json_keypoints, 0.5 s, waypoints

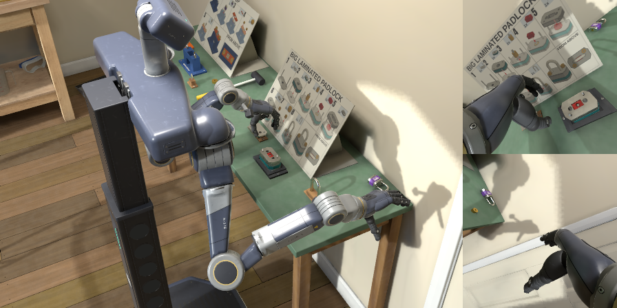R 496 -433 183, 50 -29 -82, 84 39 37, 96, tips 15 -12 123, 21 106 124, 4 106 125, -13 107 122, -28 104 102. L 431 167 114, 10 0 -99, -99 -1 -10, 56, tips 15 -11 125, 24 -82 126, 6 -82 125, -10 -40 66, -21 -39 60. Base. Camera -299 -1254 1346, 30 71 -64, 90 -42 -5
{"right": {"points": [436.6, -398.9, 281.8, 447.4, -456.1, 161.8, 544.9, -410.4, 205.0], "thumb": [15.0, -12.1, 123.1], "index": [21.1, 105.7, 124.2], "middle": [3.9, 106.3, 125.3], "ring": [-12.5, 106.7, 121.6], "little": [-28.2, 104.4, 102.2]}, "left": {"points": [418.6, 167.0, 233.3, 393.0, 166.7, 110.0, 468.6, 167.6, 117.8], "thumb": [15.1, -11.3, 124.6], "index": [24.1, -82.1, 125.5], "middle": [6.0, -82.4, 125.0], "ring": [-9.8, -40.0, 66.0], "little": [-21.5, -39.2, 59.7]}, "base": [0.0, 0.0, 0.000]}

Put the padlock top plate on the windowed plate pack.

{"right": {"points": [437.0, -399.2, 281.5, 447.7, -456.4, 161.6, 545.3, -410.7, 204.6], "thumb": [14.9, -12.0, 123.1], "ring": [-12.6, 106.7, 121.6]}, "left": {"points": [451.7, 268.8, 221.0, 417.0, 268.7, 99.9, 493.0, 268.9, 102.1], "thumb": [15.3, -11.0, 124.6], "index": [24.0, -82.5, 125.5], "middle": [6.0, -82.1, 125.1], "ring": [-9.8, -40.0, 66.2], "little": [-20.9, -39.2, 59.4]}, "base": [-0.2, 0.2, 0.000]}
